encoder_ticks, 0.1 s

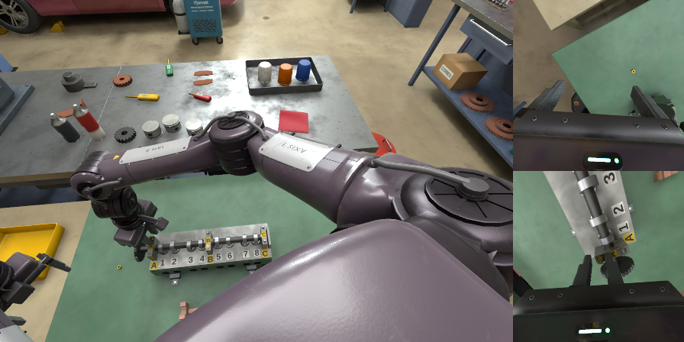R joints 71 -4 -94 56 -77 -14 105, 486 59 138, 0 0 -100, -68 73 0, 22. L joints 12 -5 22 99 -28 -110 35, 480 306 182, 0 0 -100, 50 -87 0, 110. Torso joints 835. Base. Head -36 54. Camera 116 -41 791, 47 -35 -81, -59 -81 0
2853,2006,976,2684,1175,1884,3248,22,2182,1988,2297,3170,1733,801,2451,110,835,0,0,2048,1638,2662

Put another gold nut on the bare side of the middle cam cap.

2854,2005,976,2687,1174,1883,3250,22,2181,1987,2298,3171,1732,800,2450,110,835,0,0,2048,1639,2662
